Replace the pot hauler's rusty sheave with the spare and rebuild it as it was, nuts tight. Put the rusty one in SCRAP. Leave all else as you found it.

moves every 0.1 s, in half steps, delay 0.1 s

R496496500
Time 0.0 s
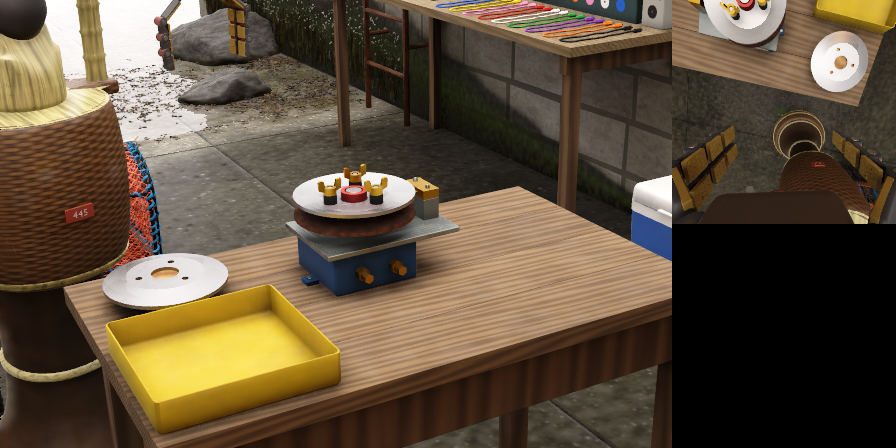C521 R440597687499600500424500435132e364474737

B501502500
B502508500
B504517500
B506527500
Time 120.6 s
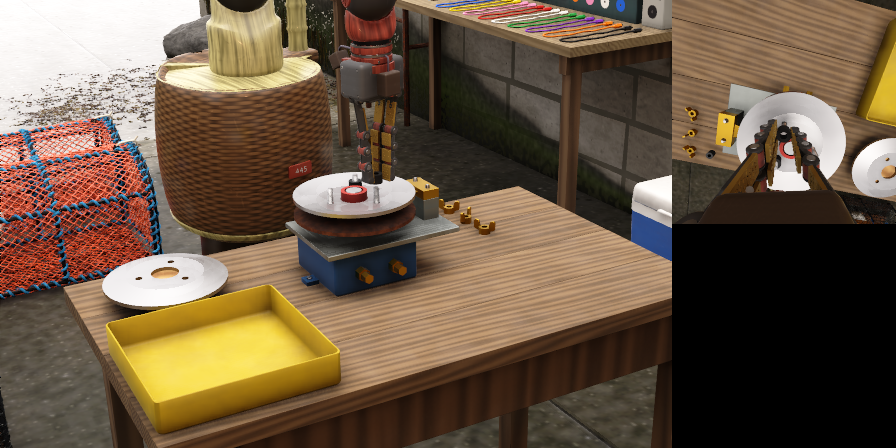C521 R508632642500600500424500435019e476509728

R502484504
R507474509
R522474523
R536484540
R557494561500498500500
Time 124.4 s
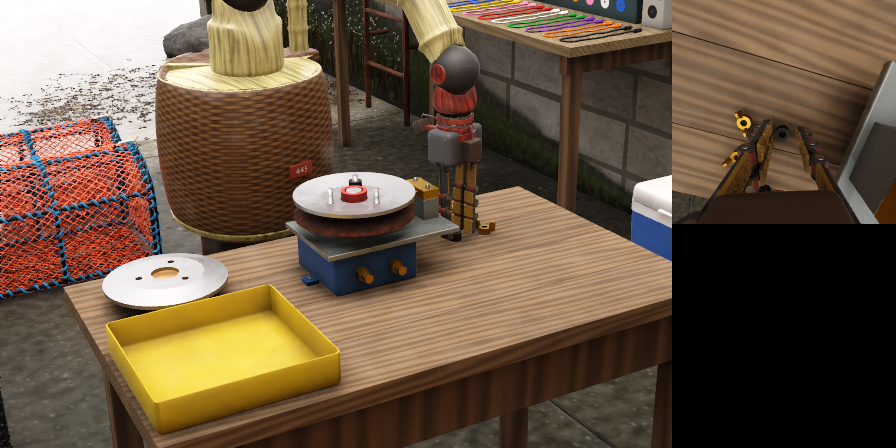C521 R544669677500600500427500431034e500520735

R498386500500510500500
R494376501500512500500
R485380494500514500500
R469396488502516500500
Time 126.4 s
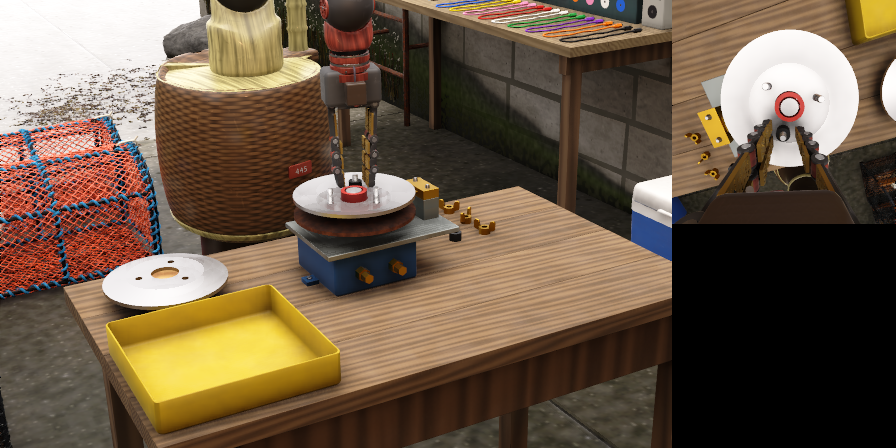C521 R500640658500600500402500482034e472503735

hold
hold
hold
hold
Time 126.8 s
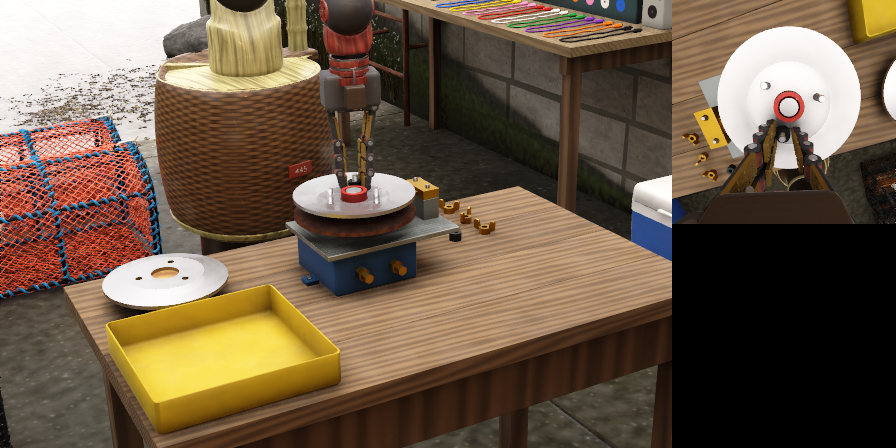C521 R500641658500600500402500482020e472503735

hold
R498494502
R498486502
R498476502
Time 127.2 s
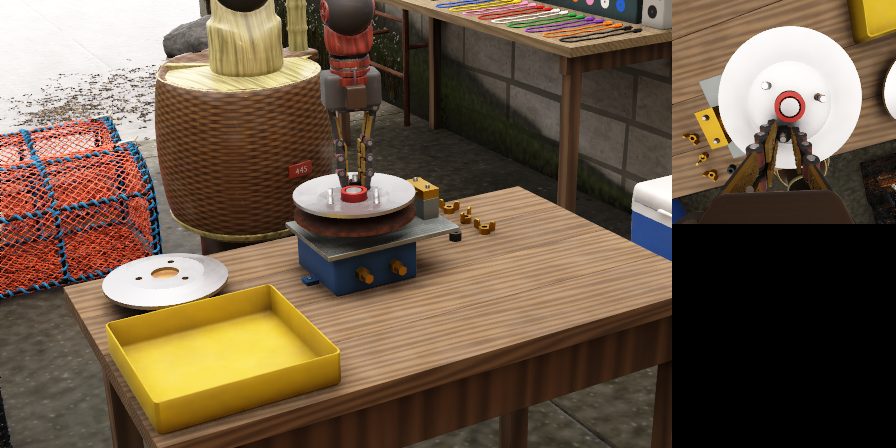C521 R500641658500600500402500482019e472503736

R498466502
R498460502
R498462502
R498472502
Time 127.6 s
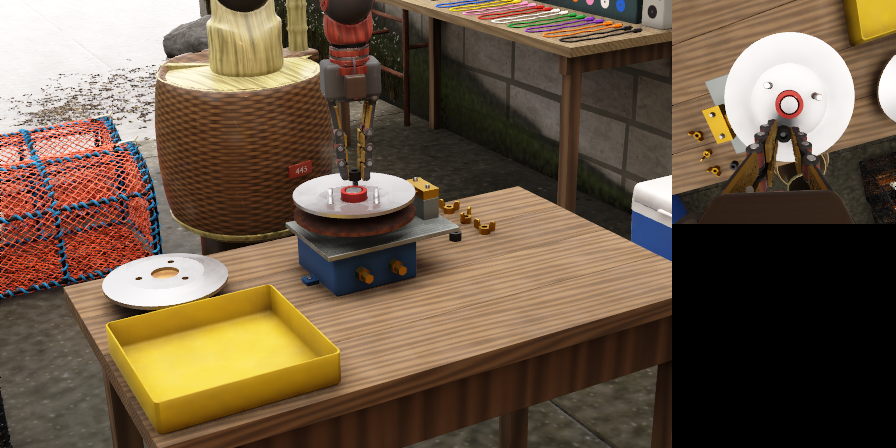C521 R500634658500600500402500482019e471500738

hold
R502494500
hold
hold
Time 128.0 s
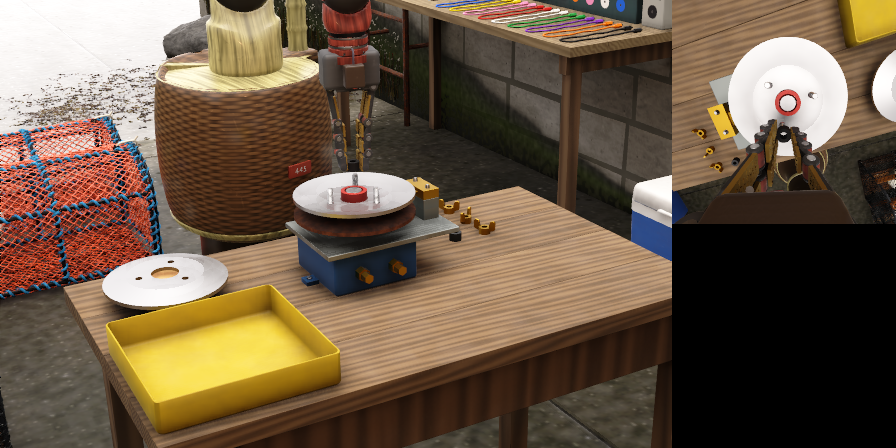C521 R500632658500600500402500482019e471500738

hold
hold
R500496504
hold
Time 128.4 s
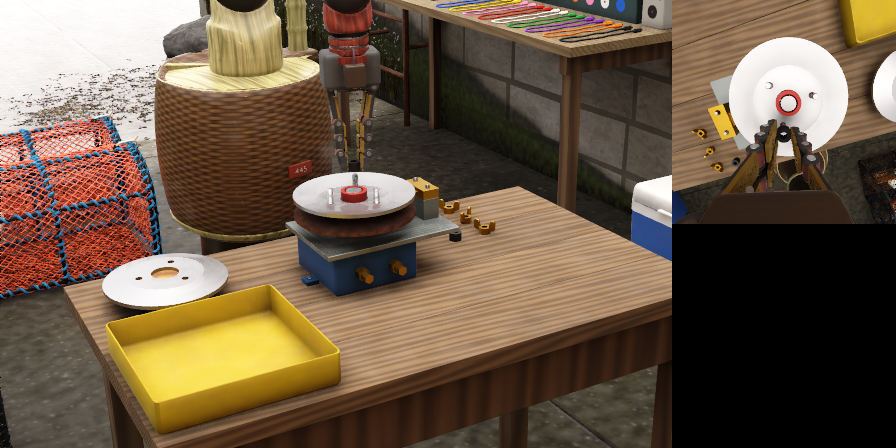C521 R500632658500600500402500482019e471500739

R502496504
hold
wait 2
R502484504
R507474509
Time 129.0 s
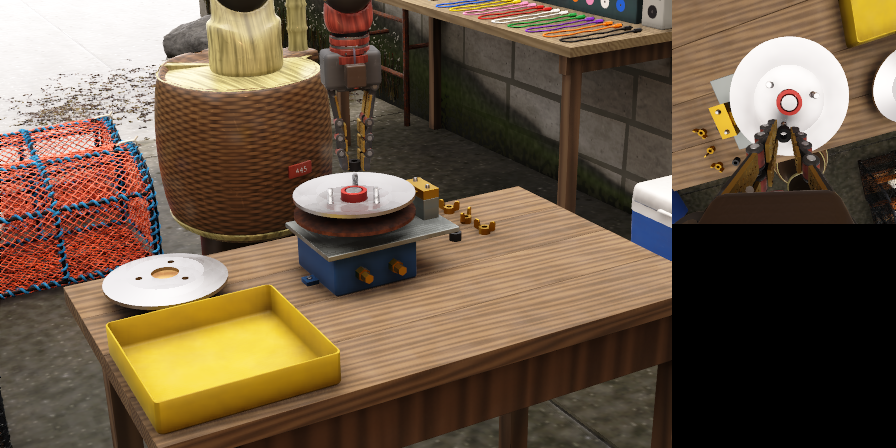C521 R500632659500600500402500482019e471499739

R520474520
R536486536500502500500
R560494555
R578496571502502500500
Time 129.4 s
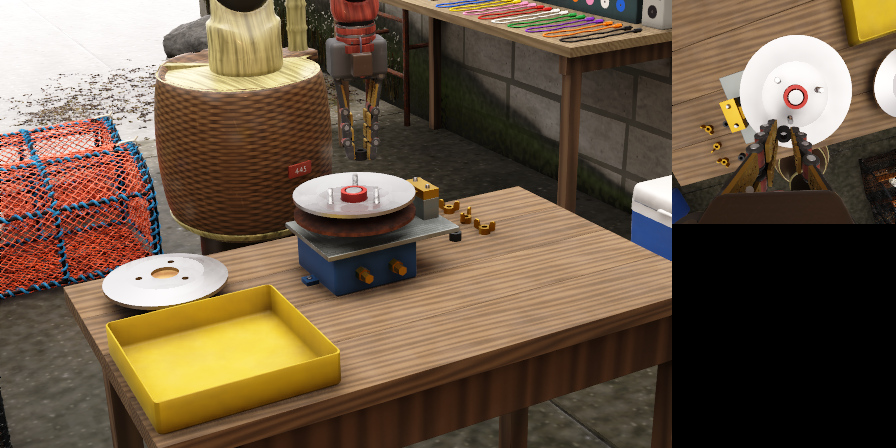C521 R506628664500600500402500482019e474496744

R591496581500502498500
R595502585500504498500
R588514578
R575532569502502498500
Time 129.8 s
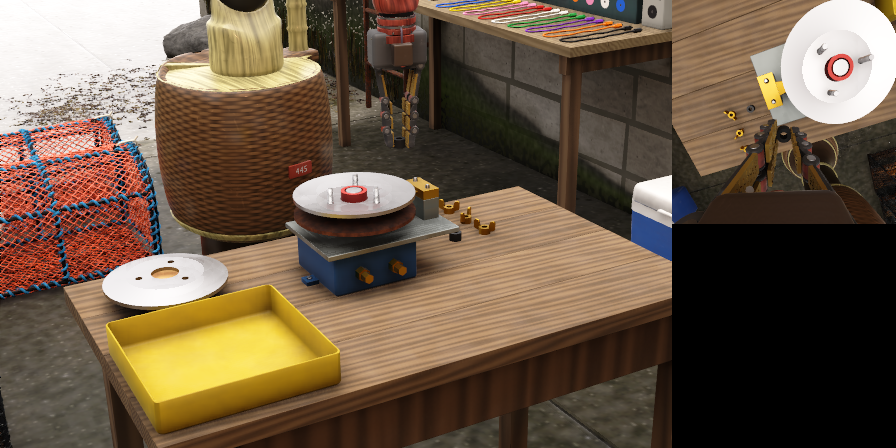C521 R525629680500600499401500485019e482495752

R556554553502502498500
R540574537
R524598521500502498500
R511614511
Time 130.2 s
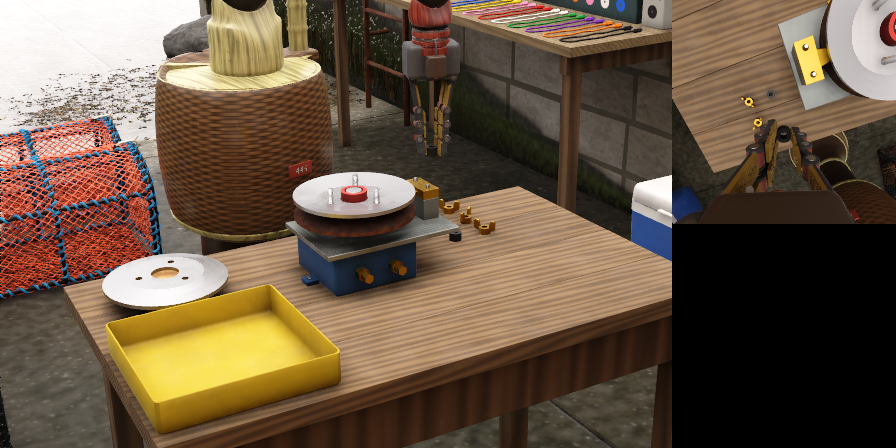C521 R537642690499600500401499486019e491502750

R502618504500502498500
R498608500
R496584500
R496560502
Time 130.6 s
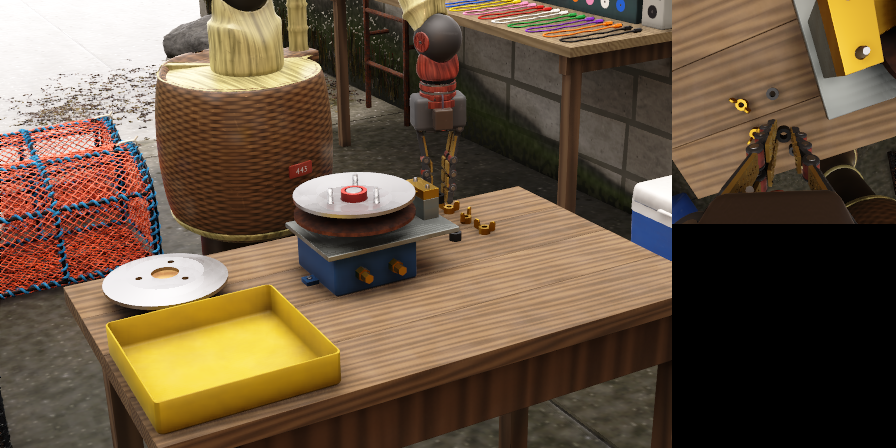C521 R538666691499600501401500487019e498515742

R496534500
R496520500498500498515
R496510500
R496502500500500500500
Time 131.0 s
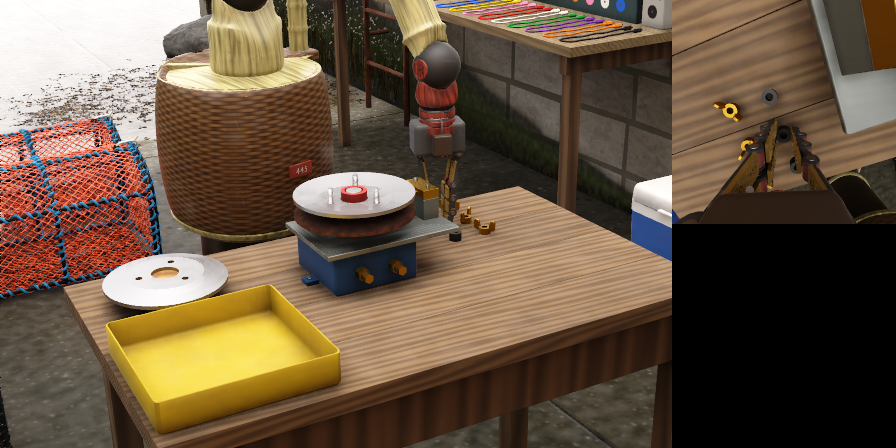C521 R538673691501600500401501487019e499518740

R498498500
hold
hold
hold
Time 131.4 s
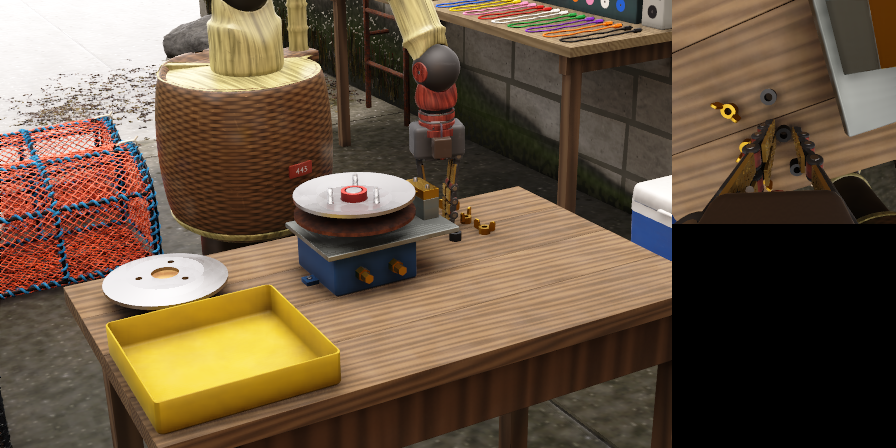C521 R538674691500600500401500487033e499518740

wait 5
R496496498
hold
hold
hold
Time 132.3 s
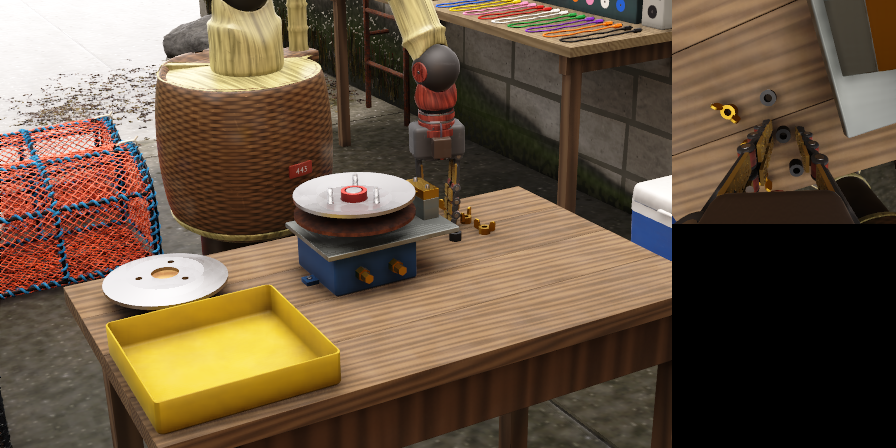C521 R538674690500600500401500487034e499518739

R498480500
R496458500500502500516
R496426500500506500500
R496404504500510500500
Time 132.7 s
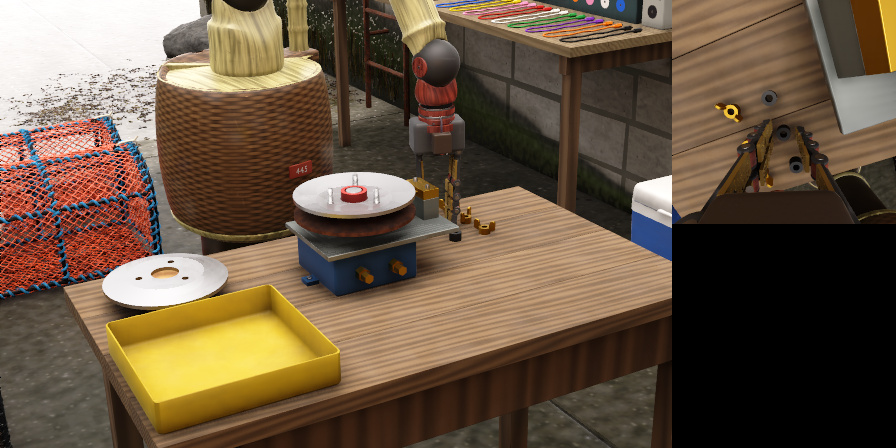C521 R538668690500600500401500488034e497513742

R498378500500512500500
R492368497502514500500
R482378482502518500500
R469400468502522500500
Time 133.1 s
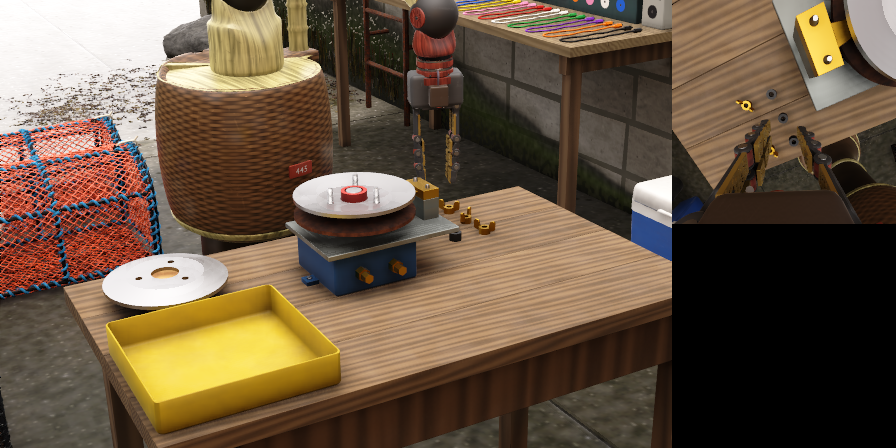C521 R537643690501600500400501497047e488499751

R454426448502528500500
R439446433502532500500
R423468415500536502500
R410486403500538502500
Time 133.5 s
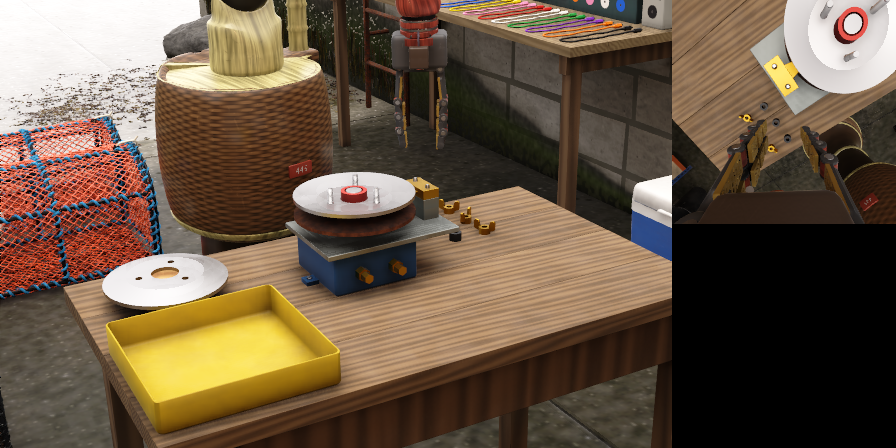C521 R527630678501600501402501518050e481496748

R405496397500540500500
R407496399500540500500
R419498412498536502500
R434500428498528502500
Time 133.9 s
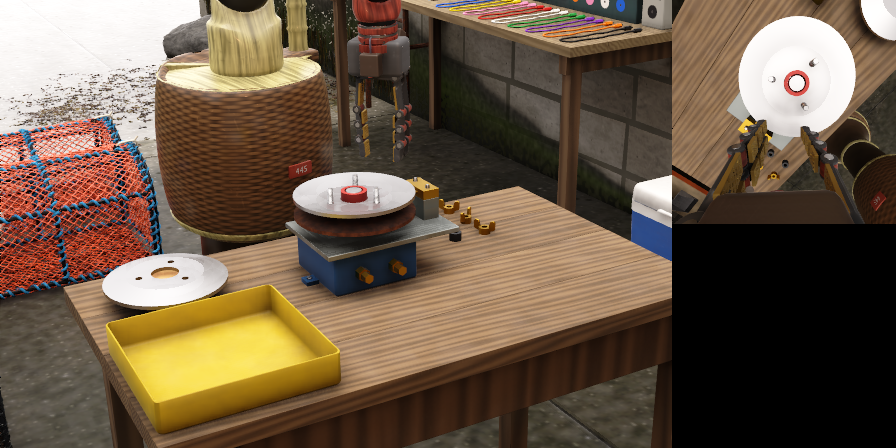C521 R508629657501600501411500545050e473501737

R457508453498520502500
R475520473498512502500
R491532491
R498540500
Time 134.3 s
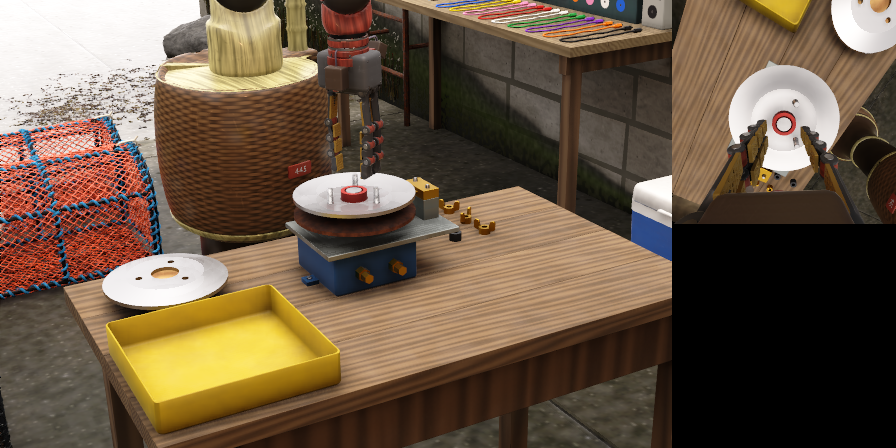C521 R499632647500600501417500557050e471505731

R500540504
R500530504498500500460
R500514502498500500460
R502502504500500500460
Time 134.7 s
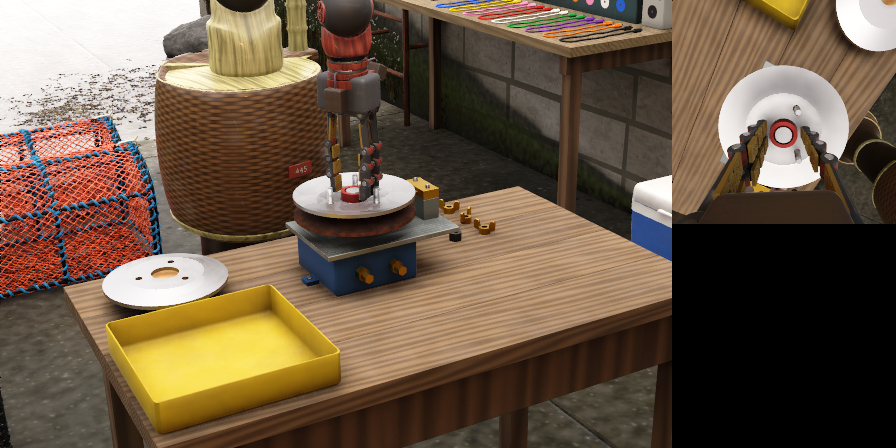C521 R499640647500600500417500556050e472508729

hold
R502496502500500500460
R500496502500500500490
R500496502500500500490
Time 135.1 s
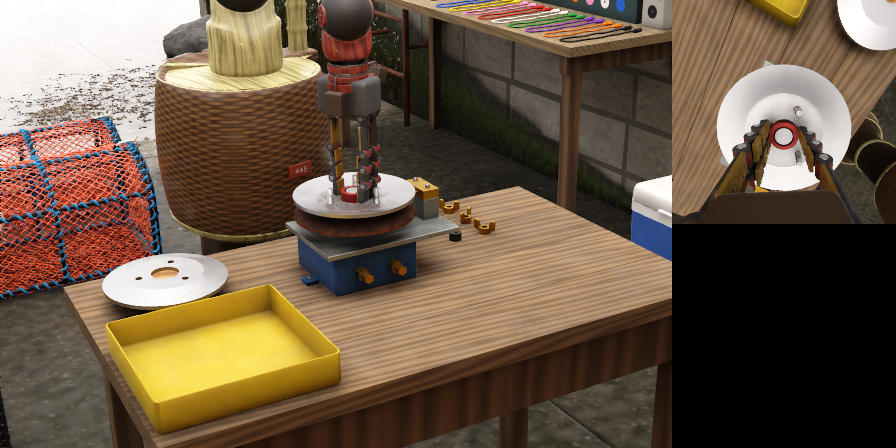C521 R499641647500600500418500557042e472508729

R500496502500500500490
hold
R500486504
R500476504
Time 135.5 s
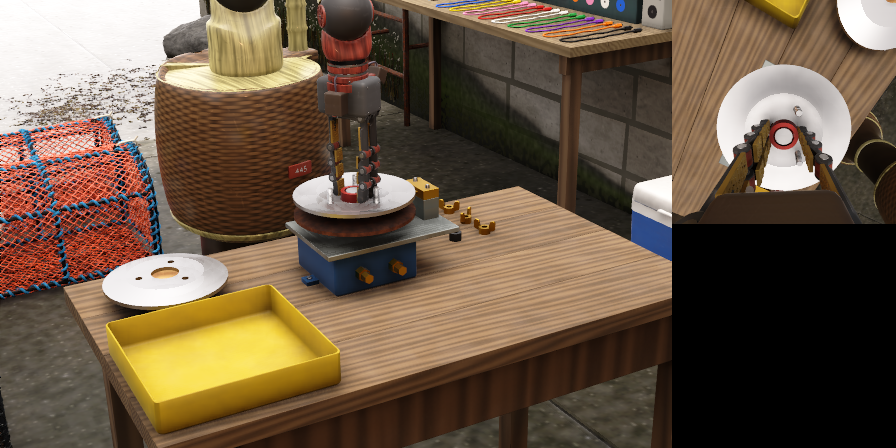C521 R499640648500600500418500557041e472508729

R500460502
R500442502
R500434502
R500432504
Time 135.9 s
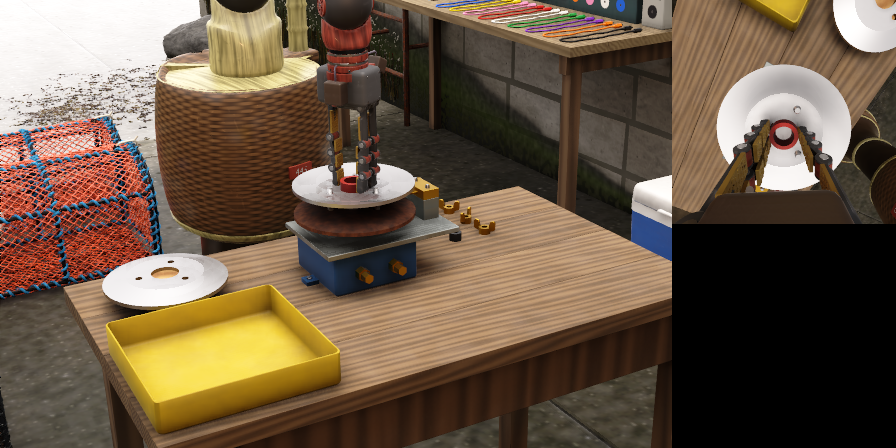C521 R499633647500600500418500557041e471504732

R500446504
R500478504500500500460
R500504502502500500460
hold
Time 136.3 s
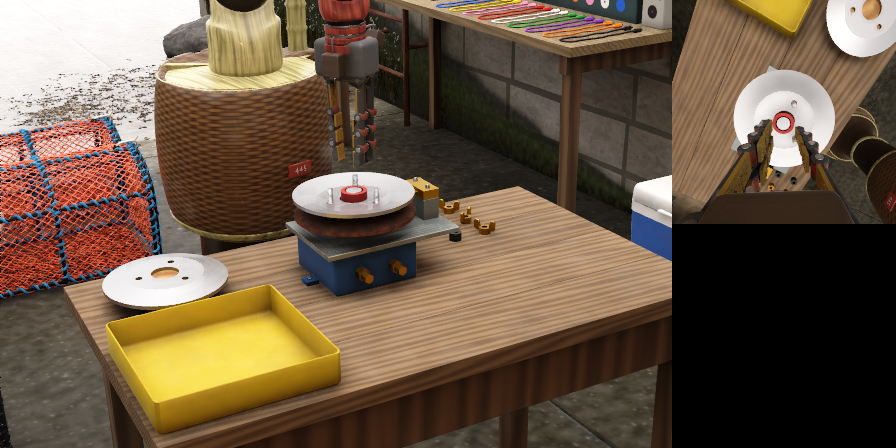C521 R499626648501600500418501557032e471502734

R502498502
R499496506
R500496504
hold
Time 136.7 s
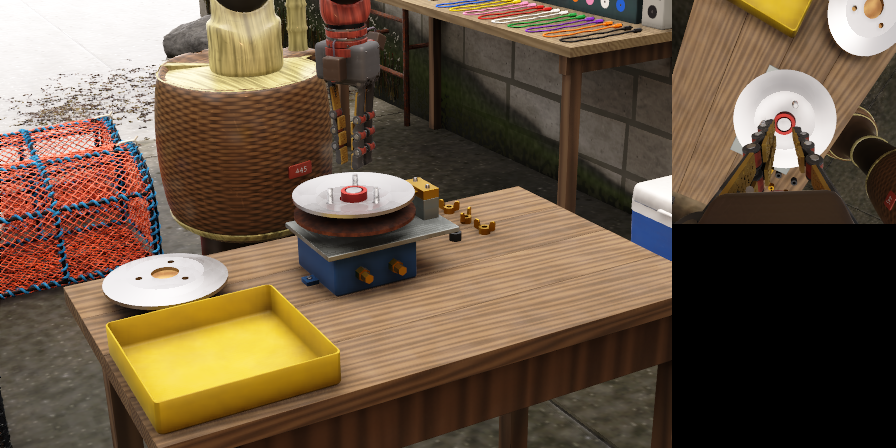C521 R499627647501600500418500557018e471502734

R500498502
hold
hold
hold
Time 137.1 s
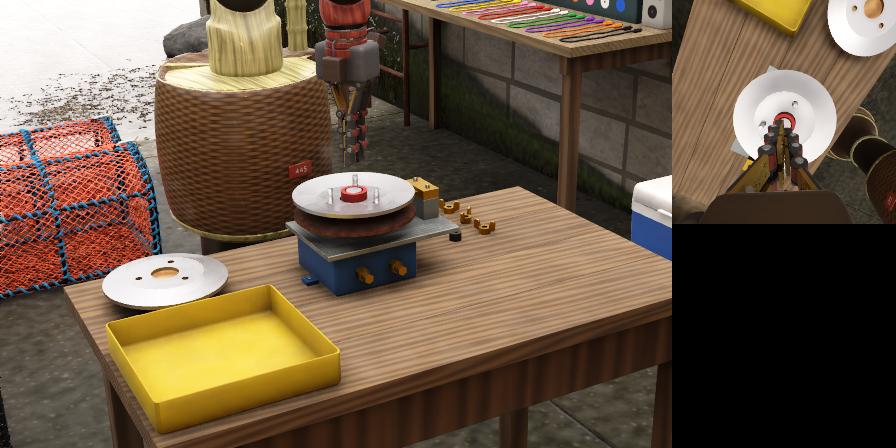C521 R499627647501600500418500557000e471502734

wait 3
R500496502500500500540
R500496502500500500540
R500496504500500500540
R500496504500500500540
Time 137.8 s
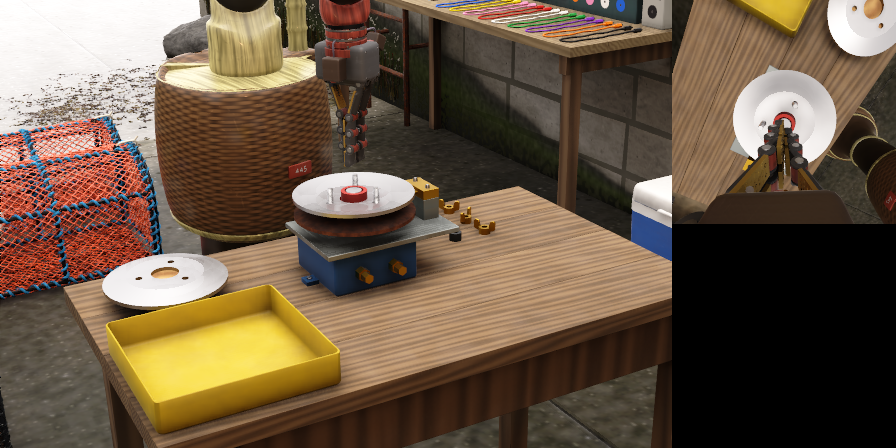C521 R499627647501600500418500557000e471502733

R500496504500500500540
R502496502500500500540
hold
hold
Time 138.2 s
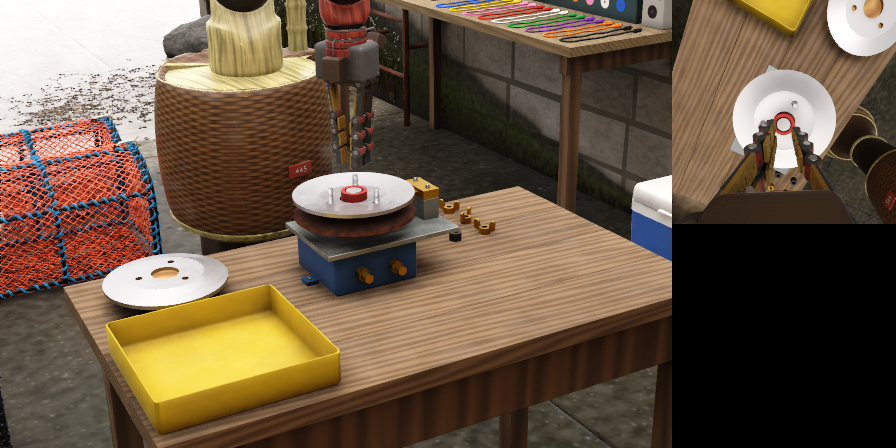C521 R499627647501600501418500557032e471502733

hold
hold
hold
R500506504
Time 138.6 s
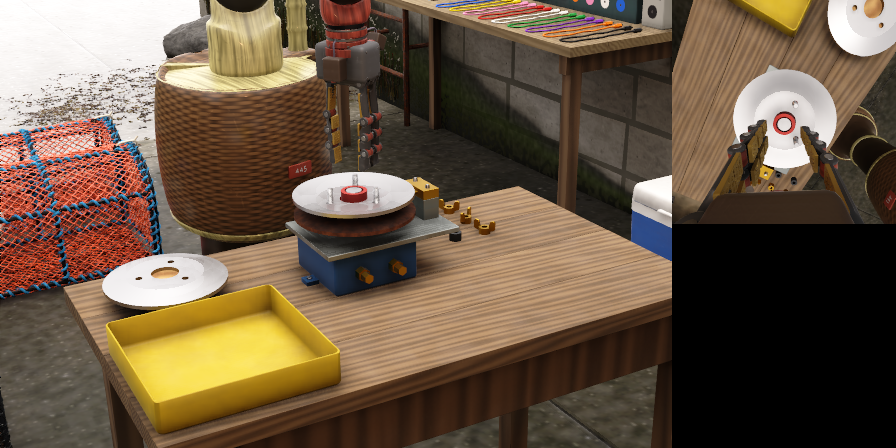C521 R499627647501600501418500557050e471502733

R499520506498500500500
R499532506
R501536506
R502536504500500502500
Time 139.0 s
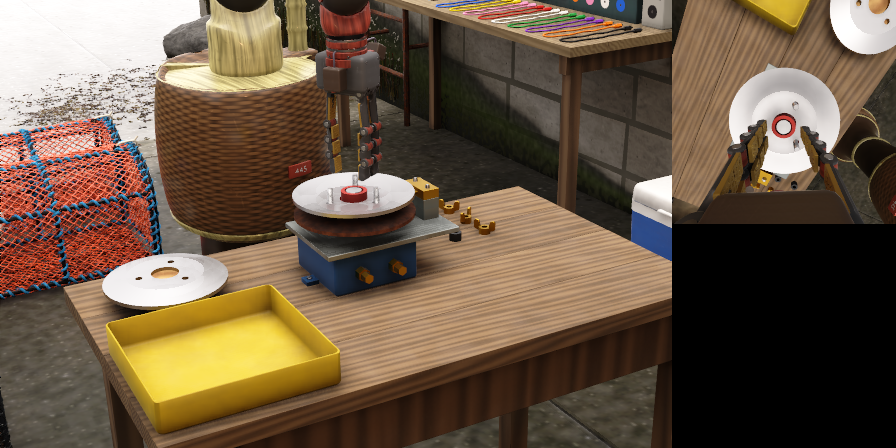C521 R499633648501600500418501557050e471505732

R500534504
R500528504
R500522502
R500512502
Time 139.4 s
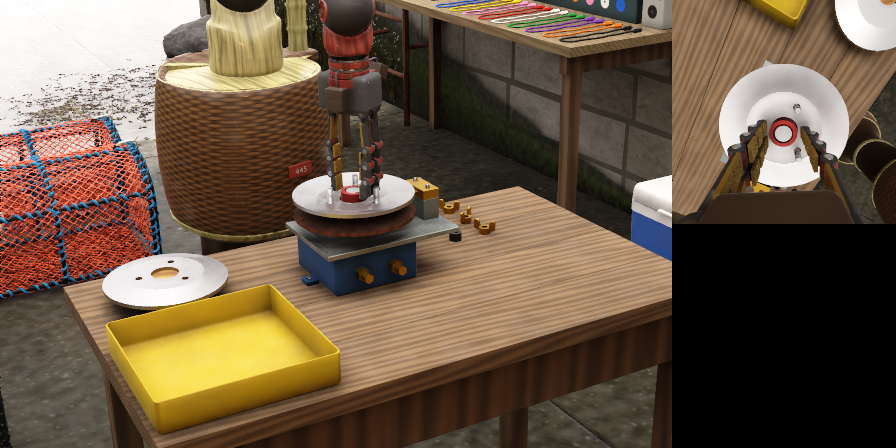C521 R499640648500600500417500557050e473508729

hold
hold
R500496504500502500460
R500496504500502500460
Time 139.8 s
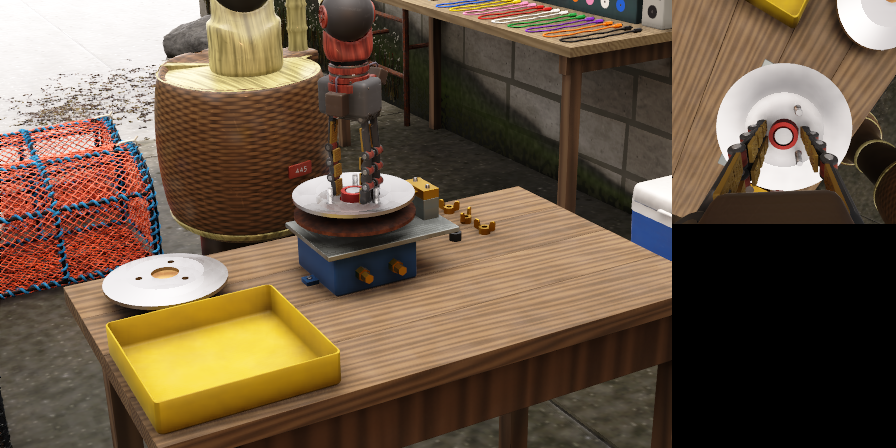C521 R499641648500600500418500557050e473508729

R500496502498500500460
hold
hold
hold
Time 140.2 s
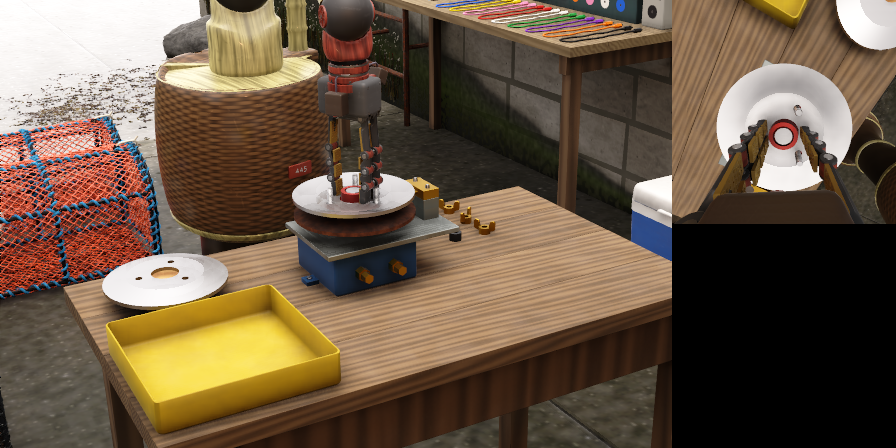C521 R499641648500600499418500557044e473508729

R502498504500500500460
R500498504500500500490
R500498504500500500490
R500498504500500500490
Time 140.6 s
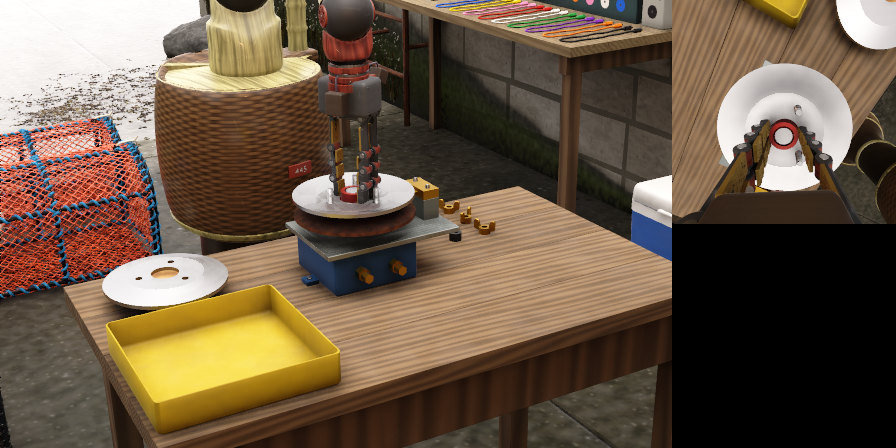C521 R499641648500600499418500557041e473508729

R500494504
R500486504
R500472504
R500456504
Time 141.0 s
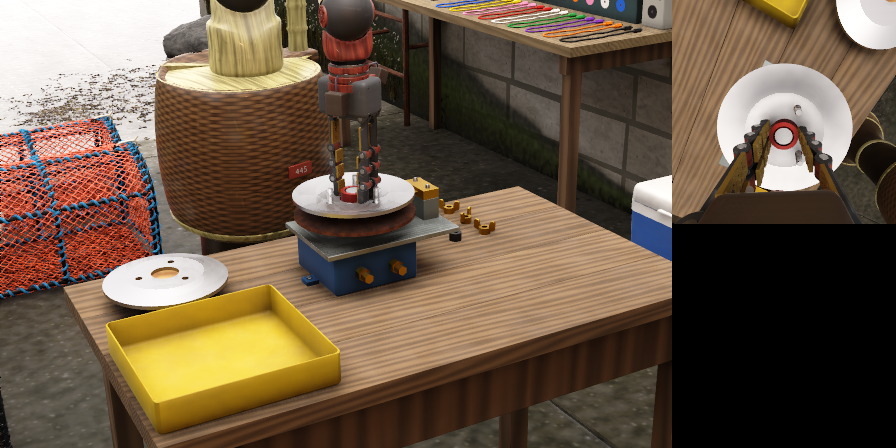C521 R499641648500600500418500557041e472507730

R500440504
R500434504
R500434504
R500444502
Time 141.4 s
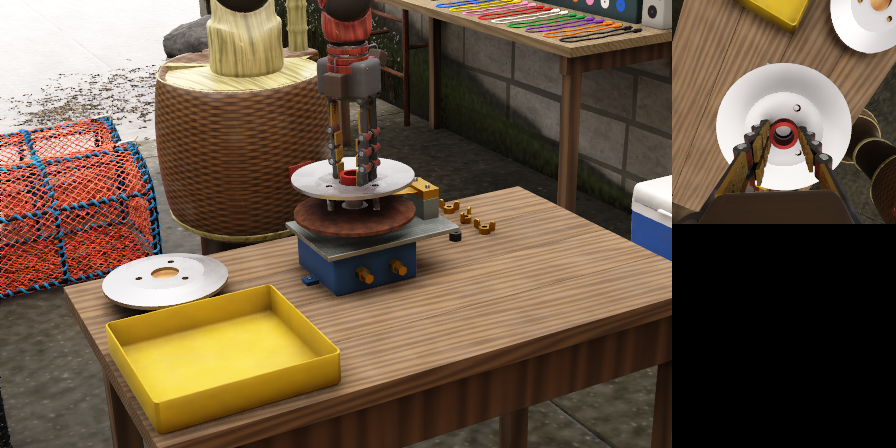C521 R499631648500600499418501557041e471503734

R500458502502500500500
R502478500
hold
hold
